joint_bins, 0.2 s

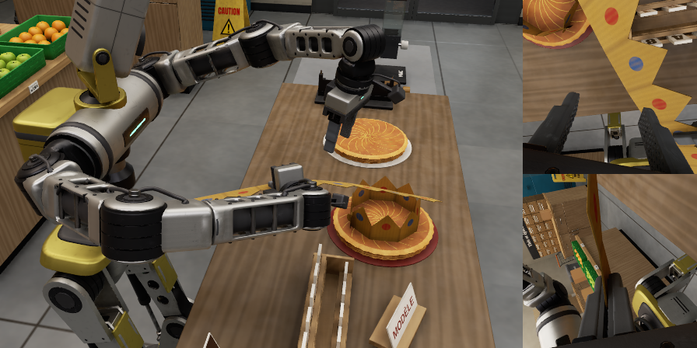R joints 109 35 -118 86 -4 71 -8, 410 -33 272, -46 78 -42, 22 -36 -91, 1. L joints 112 3 -92 42 109 -114 22, 518 66 342, -15 5 -99, -35 -94 0, 60. Torso joints 450. Base. Camera 591 -869 892, -20 80 -57, 97 24 -1

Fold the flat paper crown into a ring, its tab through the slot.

135 112 122 109 117 149 124 0 134 128 106 124 141 126 90 138 128 128 128 128
